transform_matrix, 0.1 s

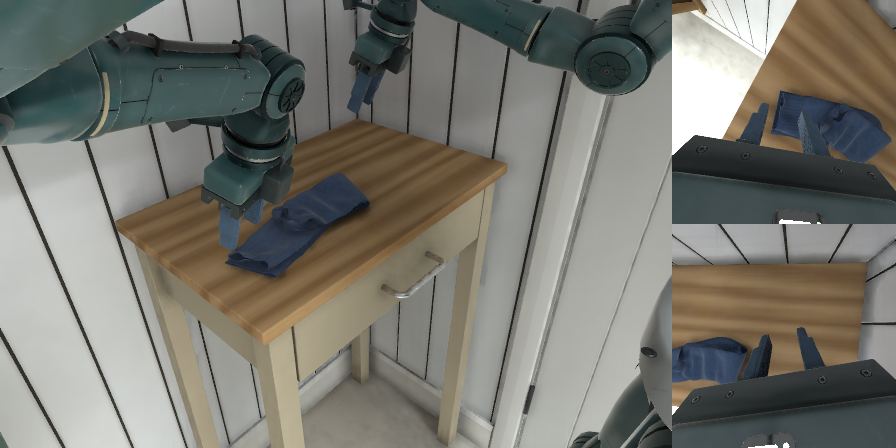R 600 -193 913, 36 11 -92, 31 -95 0, 36. L 471 142 868, 36 4 -93, 37 -92 11, 43. Base. Camera 9 390 1192, 64 -55 -54, -67 -74 -3
right matrix: 0.881 0.305 0.362 0.600 0.283 -0.952 0.115 -0.193 0.380 0.002 -0.925 0.913; gripper: 0.036
left matrix: 0.857 0.366 0.362 0.471 0.380 -0.924 0.035 0.142 0.348 0.107 -0.931 0.868; gripper: 0.043
base: 0.000 0.000 0.000

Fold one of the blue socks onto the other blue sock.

right matrix: 0.881 0.305 0.363 0.600 0.283 -0.952 0.114 -0.193 0.380 0.002 -0.925 0.912
left matrix: 0.860 0.358 0.363 0.472 0.373 -0.927 0.032 0.139 0.348 0.107 -0.931 0.850
